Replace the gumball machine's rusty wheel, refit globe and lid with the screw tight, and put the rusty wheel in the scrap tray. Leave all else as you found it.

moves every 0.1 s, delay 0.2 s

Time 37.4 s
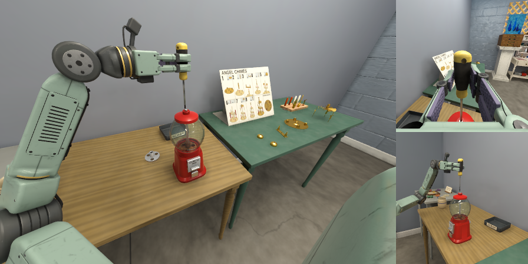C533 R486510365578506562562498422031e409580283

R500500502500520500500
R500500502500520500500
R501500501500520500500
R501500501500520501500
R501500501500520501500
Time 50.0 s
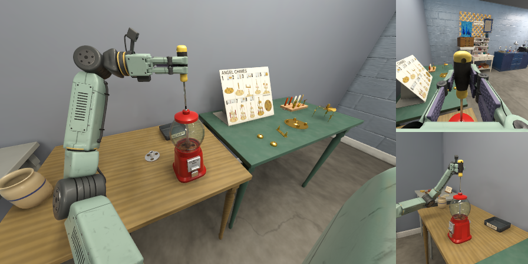C533 R486512366598502519519500402031e421582302

R500503500499479502500
R500503499499480502500
R499503499499480501500
R500503500498480501500
R501503500498479502500
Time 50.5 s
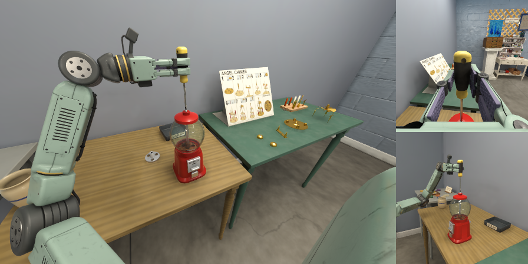C533 R486512365585501553553500415031e411586287

R501503499498479502500
R500503499498479502500
R500502499497480502500
R501502499497479502500e500452463
R501503499497479501500
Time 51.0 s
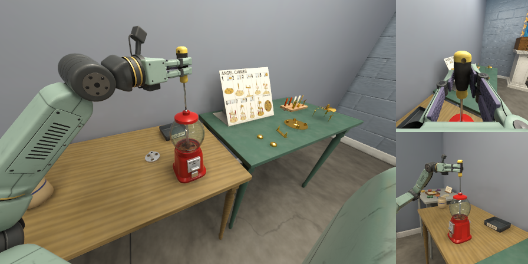C533 R487512364559501580580499441031e403573268

R501503499497479501500
R501503500497479501500
R501503500497478501500
R501502500497481500500e514469507
R500499499497491500500e506491512
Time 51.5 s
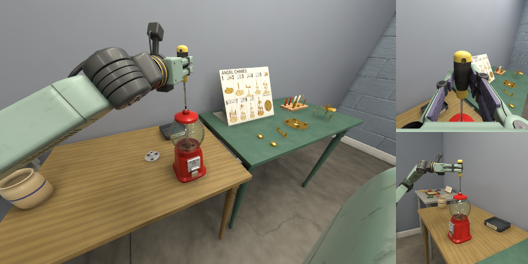C533 R487512364526502597597500474031e406551255

R499495499498503500500
R498494499498513500500e491524505
R498496499499518500500
R499499501500521500500e489531502
R498500502501521499500
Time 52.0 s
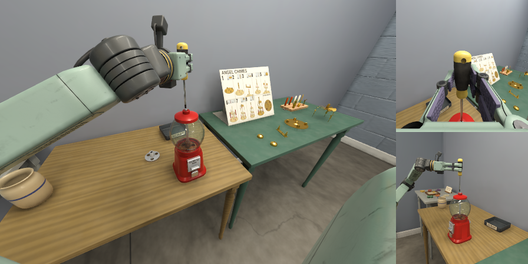C533 R487510364526504597597500474031e407548259

R498499500501520499500
R499500501500520500500
R499500501500520501500
R500500501500520500500
R500500501500520500500
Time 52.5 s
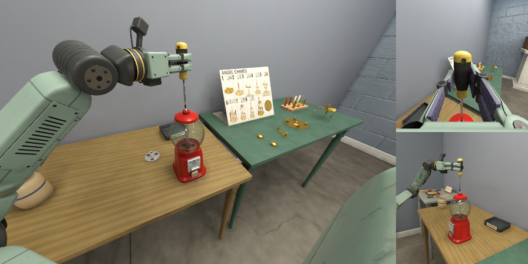C533 R487510364559504580580499441031e404566265

R500501502500520500500
R500500501501520500500
R500500501501520500500
R500500501500520501500
R500500502500520501500
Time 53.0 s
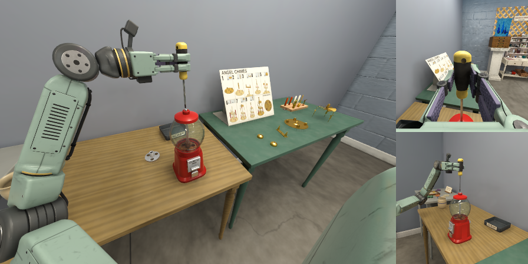C533 R486510365584503554554499416031e409581283

R500500502500520500500
R500500501500520500500
R501500501500520500500
R501500501500520500500
R501500502500520500500
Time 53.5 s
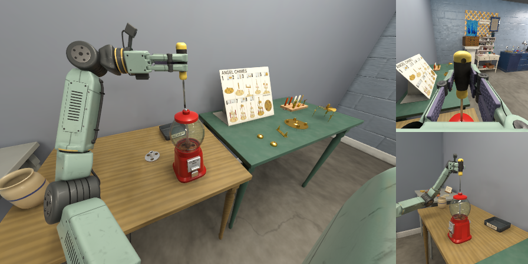C533 R486510365598504519519499402031e419581299

R501500502500519500500
R502500501500517500500
R502501500500512500500
R501501500500506501500
hold
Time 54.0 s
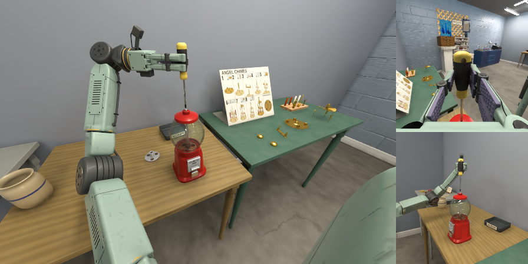C533 R486510366599503485485500401031e431574312

R500500500
hold
R500501500
R500504500500500499500
R499507500500499499500
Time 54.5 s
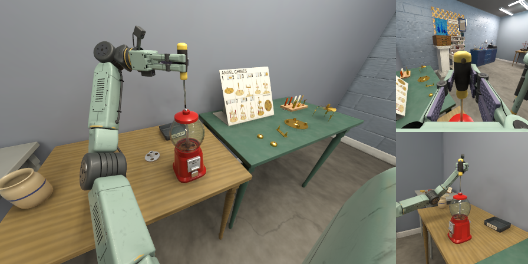C533 R486510366598504482482500402031e434572314

R499506500500492499500
R499503499500484500500
R499503500499480501500
R499503500499480501500
R500503500499480501500
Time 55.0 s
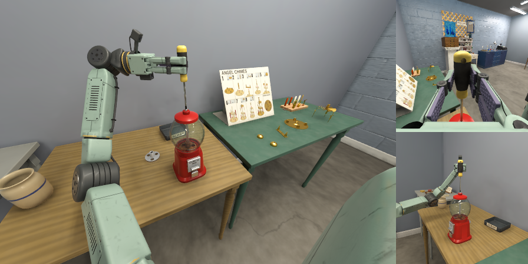C533 R486512366600502497497501400031e428578310

R500503499499479501500
R500503499499479501500
R500503500499480501500
R500503500499480501500
R500503499499479502500
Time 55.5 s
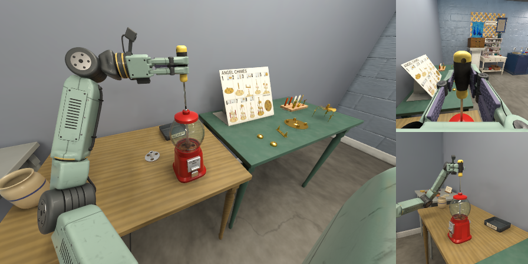C533 R486512365594501533533500406031e416585296

R501503499499479502500
R500503499499479502500
R500503500498480501500
R500503500498479501500e488471463
R501503499498480502500
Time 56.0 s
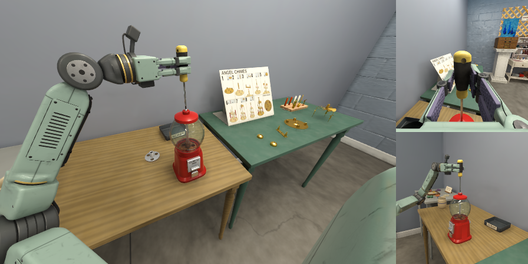C533 R486512365576501566566500424031e407581279

R501503499498480502500
R501503500498479501500
R501503500497479501500
R502503500497479502500
R502503500497479501500
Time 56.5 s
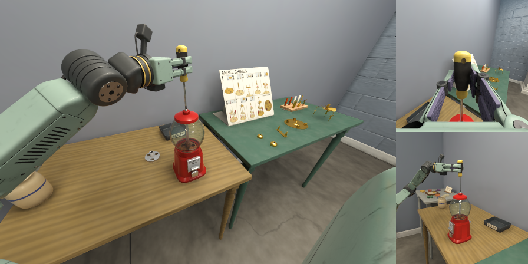C533 R487512364547500589589499453031e403563259

R501503499497479501500e513466501
R501503499498481500500e512477514
R500499500498492500500
R499496500498503500500
R498495499498513500500
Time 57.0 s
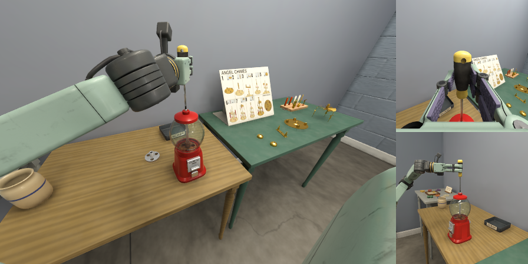C533 R488512364514501599599500486031e408545256

R499496499499518500500
R498498501500521500500
R498500501501521500500
R498499501501521499500e494532514
R499499501500520499500
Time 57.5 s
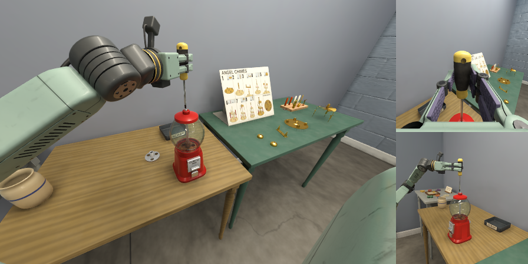C533 R487510364540504592592500460031e405554257

R499500501500520500500
R500501501500521501500
R500501501501521501500
R500500501501520500500
R500500501500519500500
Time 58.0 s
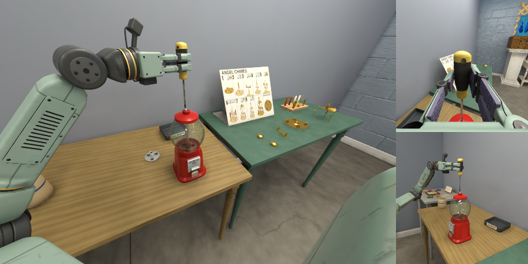C533 R486510365571503570570499429031e404573271

R500500502500520500500
R500500502500520500500
R500500502500520500500
R500500501500520500500
R500500501500520500500
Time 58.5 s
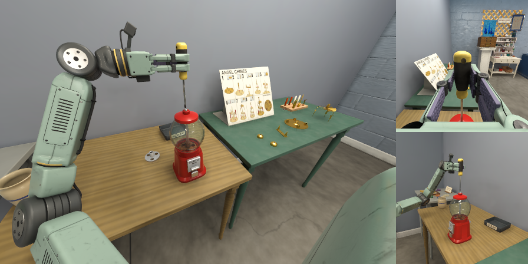C533 R486510365592503540540500408031e412582290

R500500501500520500500
R501500501500520500500
R502500501500519500500
R501500501500519501500
R501500501500517501500
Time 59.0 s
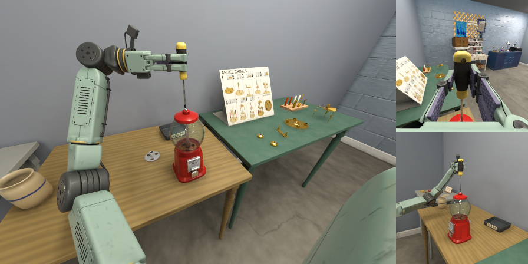C533 R486510366600502504504500400031e423579305

R501501501500513500500
R501501500500506500500
R500500500500502500500
R500500500
hold
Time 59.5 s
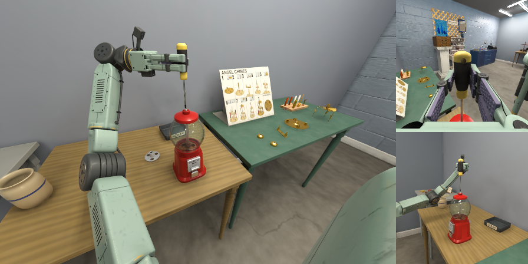C533 R486510366598503481481500402031e433572313

hold
hold
R500503500
R500506500500499500500
R500506500500492499500
R499503499500484500500
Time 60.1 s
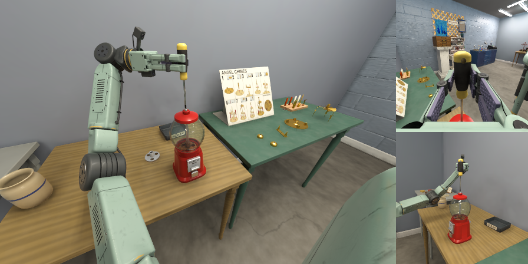C533 R486511366598503481481500402031e433572314

R499503499500480501500
R500503500499480501500
R500503500499480501500
R500503500499480501500
R500503500499479501500
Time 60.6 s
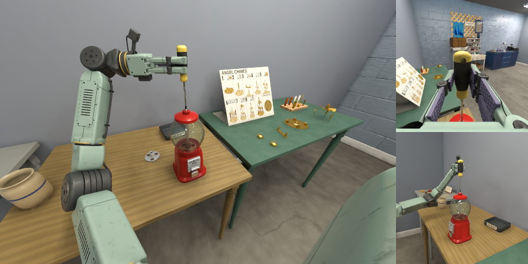C533 R486512366600501508508501400031e423581304

R500503500499480501500
R500503499499480501500
R500503499499479502500
R500503499499479502500e482489467
R500503500498480502500
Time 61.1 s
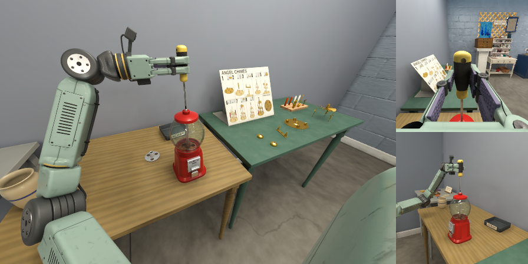C533 R486512365590500543543500410031e412585289

R501503500498480502500
R501503500498479502500
R501503499498479502500
R501503499498479502500
R501503499498479501500
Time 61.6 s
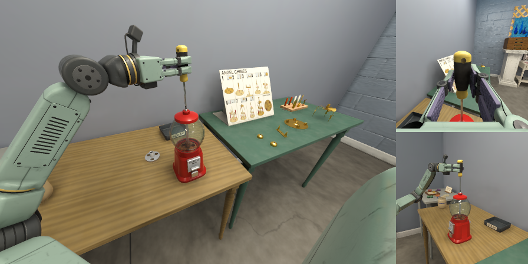C533 R487512365568500573573500432031e404575271

R501503500497480501500e508451468
R501503500497479502500
R501503500497479501500
R501503500497479501500e514467503
R501502499497481500500e512478516
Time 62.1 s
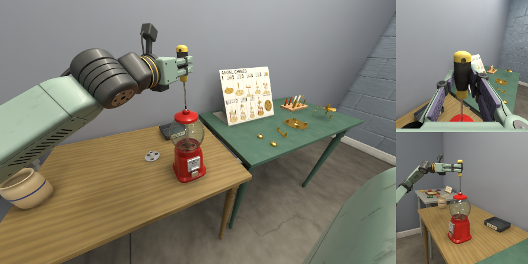C533 R487511364537500593593500463031e405552252

R500499499498491500500
R500496499498503500500
R498494500498513500500
R498496499499518500500
R498498500500520500500
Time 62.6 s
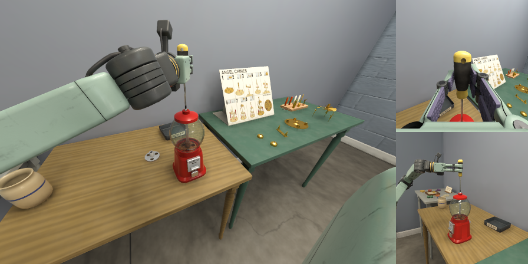C533 R487511364517502599599500483031e409544255

R498500501500520500500
R499499501501521500500e492533514
R499500501501521500500
R499500501500521500500
R500501501500520500500
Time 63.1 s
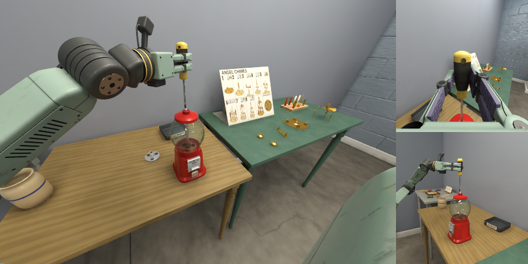C533 R487510364550503587587500450031e404559258

R500500501500520500500
R500500502500520500500
R500500502500520500500
R500500501501520500500
R500500501501520500500
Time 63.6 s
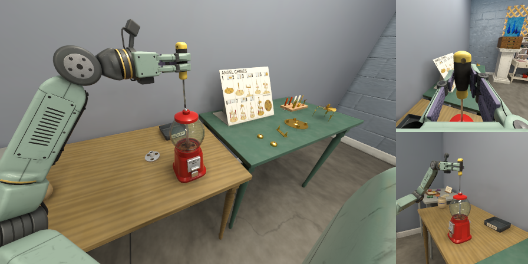C533 R486510365578503563563499422031e406578278

R500500501500520500500
R501500502500520500500
R501500502500520500500
R501500501500520500500
R500500501500520501500
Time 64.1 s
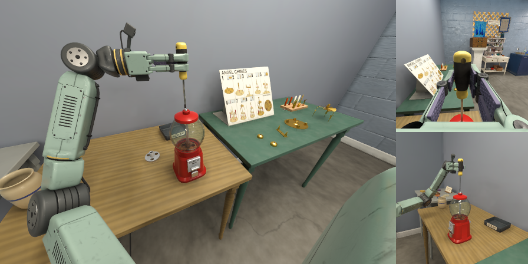C533 R486510365596502529529500404031e416582296

R501500501500520501500
R501500501500519500500
R501500501500516500500
R501501501500513500500
R501501500500507500500
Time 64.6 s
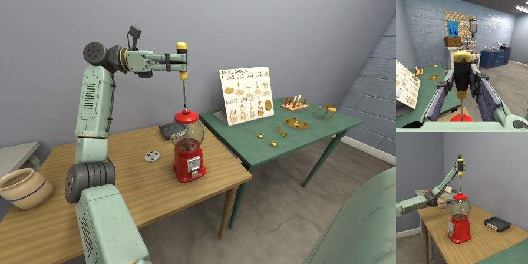C533 R486510366600502493493500400031e428575309

hold
hold
hold
R500503501
R500506501500499500500
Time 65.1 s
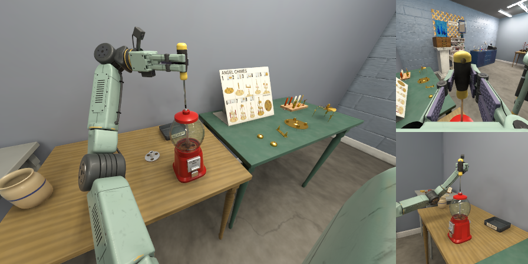C533 R486510366598502481481500402031e433572313

R500506500500492500500
R499503499500484500500
R499503499500480501500
R499503500499480501500
R500503500499480501500
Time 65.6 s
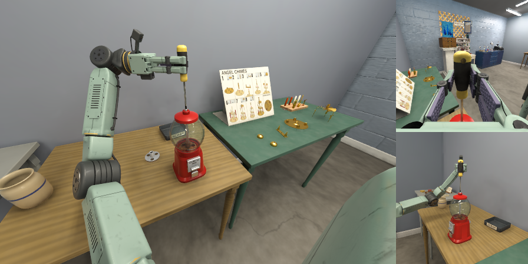C533 R486511366600501493493501400030e428578309

R500503499499479501500
R500503499499479501500
R500503499499480501500
R500502500499480502500
R501502500498480502500
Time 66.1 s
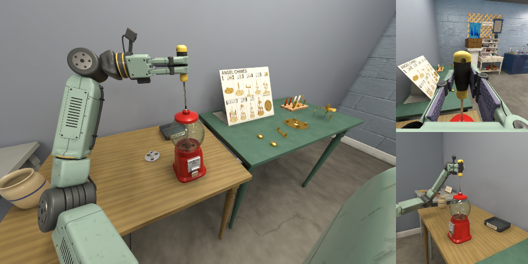C533 R486511365595500530530501405030e415585295

R500502499499479502500
R500502499499480502500
R500502499498479502500e486473462
R501502499498479502500
R501502499498479502500
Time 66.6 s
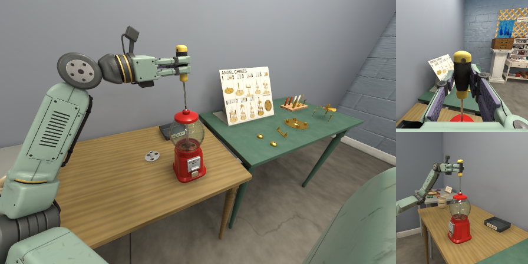C533 R486511365578500563563500422030e406580277

R500502499498480502500
R500502499498480501500
R501503499498479501500
R502503499497479502500e513453477
R502503500497479502500
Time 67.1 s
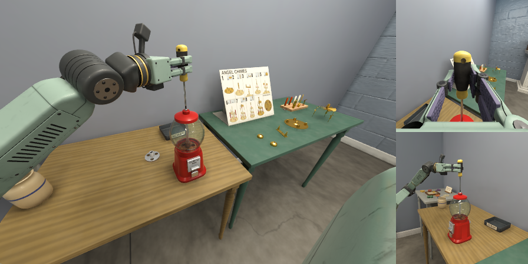C533 R487511364550500587587500450030e403559255

R501503500497479501500e512474510
R501502499498481500500e510485523
R500498500498491500500e503499521
R499495500498503500500e497512513
R498494500499513499500e490525505
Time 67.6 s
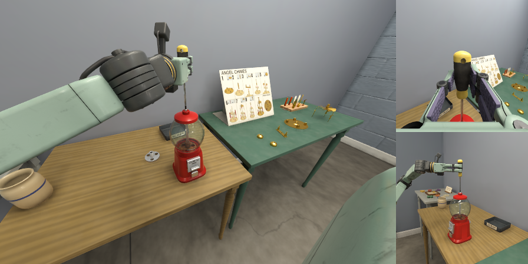C533 R488512364516501599599501484030e409543254

R499496499500518500500e489530502
R499499501500520500500
R498500501500520500500e492527503
R498499501501520500500
R498499500501521500500
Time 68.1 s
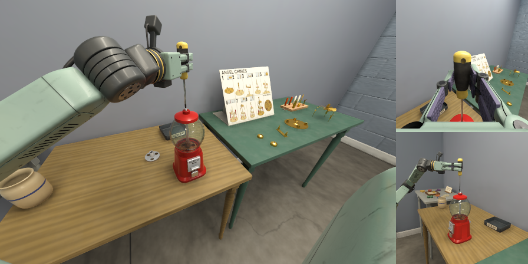C533 R487510364536503593593500464030e405555258

R499501501500521500500
R500501502500520500500
R500500501500520500500
R500500501500520500500
R500501501500521500500
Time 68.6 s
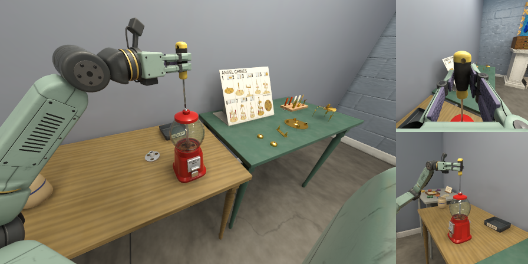C533 R486510365568502574574500432030e404573271

R500500501500521500500
R500500501501520500500
R500500502501520500500
R500500502500520500500
R501500502500520501500
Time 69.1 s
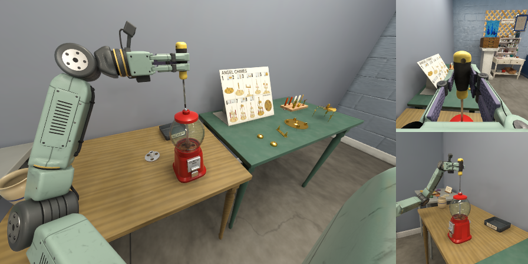C533 R486510365590502543543500410030e412583290

R501500501500519501500
R501499501500520500500
R501500501500520500500
R501500501500520500500
R501501501500516500500
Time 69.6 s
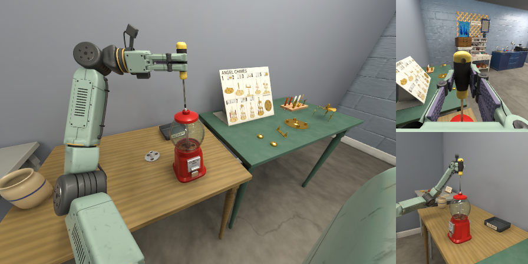C533 R486510366600502508508500400030e423579305

R501501501500513500500
hold
R501500500500502501500
hold
hold
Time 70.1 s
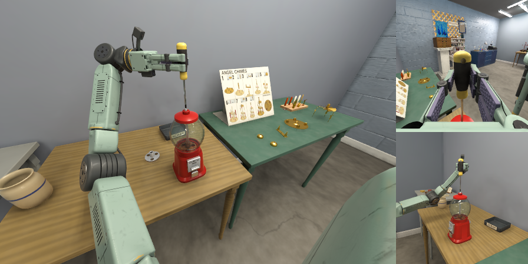C533 R486510366598502481481501402030e433572314

R500504500
R500507500500499500500
R500506500500492499500
R499503500500484500500
R499503500500480500500
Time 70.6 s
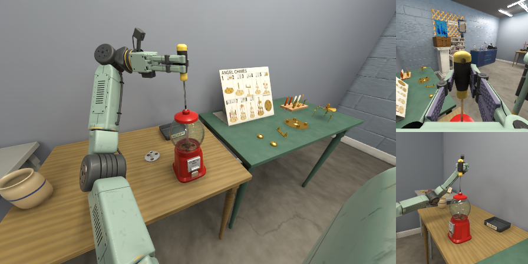C533 R486511366598502482482501402030e433574313

R500503500499480501500
R500503500499479501500
R500503500499479501500
R500503499499480501500
R500503500499480501500
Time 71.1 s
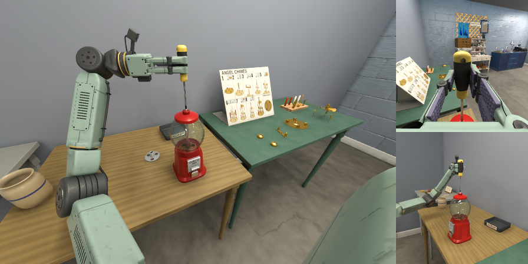C533 R486511366599501516515501401030e420583302

R500503499499480502500
R500503500499479502500
R500503500499479501500
R500503499499479501500
R501503499498480501500e485476462
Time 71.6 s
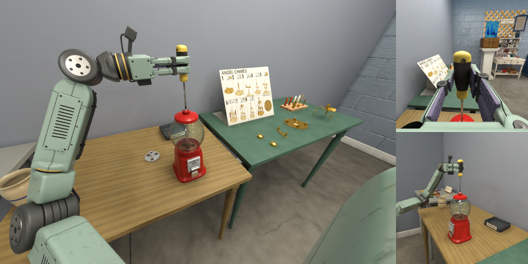C533 R486511365586501550550501414030e410584286

R501502499498480502500
R501502500498479502500
R501502499498479501500e496452455
R501502499498480501500
R501503500497480502500
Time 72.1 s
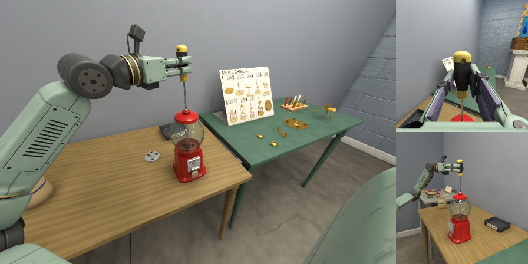C533 R487512364562500578578500438030e403571265

R502503500497479502500e511455479
R501503499498478501500
R501503500498479500500e514467502
R501502500497482500500e512477514
R501499500498491501500
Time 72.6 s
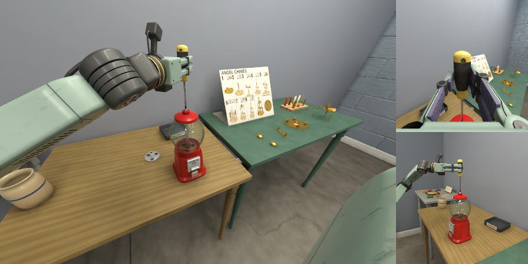C533 R487511364529500596596501471030e406548252

R499495500498503500500
R498494499499513499500
R498496499500518500500
R498499501500520500500e488533505
R499500501500520500500
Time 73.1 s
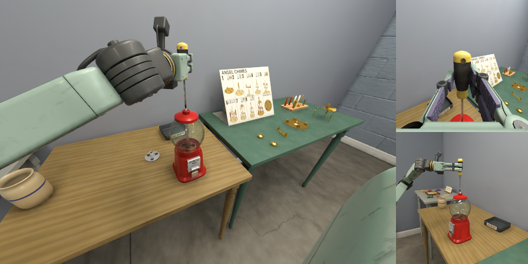C533 R487510364523503597597501477030e408546255

R499500501500521500500e493532514
R499500501501520500500
R499499501501520500500
R500500501500520500500
R500500501500521500500
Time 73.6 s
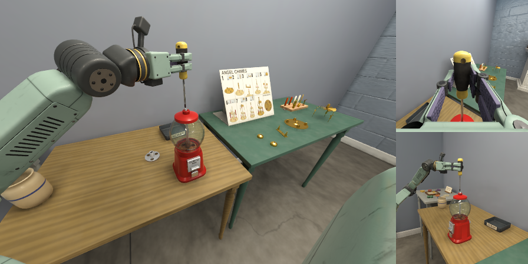C533 R487509364556502583583500444030e403564262

R500501501500520500500
R500500501500520500500
R500500501500520500500
R500500502500521501500
R500500502500520500500
